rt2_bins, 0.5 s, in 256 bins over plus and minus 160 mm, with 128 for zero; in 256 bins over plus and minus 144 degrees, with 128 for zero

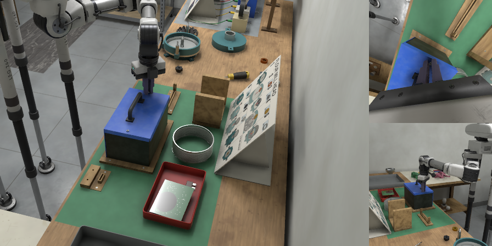R 615 32 155, 0 0 -100, 58 81 0, 8. Base. Camera 1191 -965 967, -30 71 -64, 90 44 7

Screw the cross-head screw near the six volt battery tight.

0 128 128 128 128 128 135 201 128 128 128
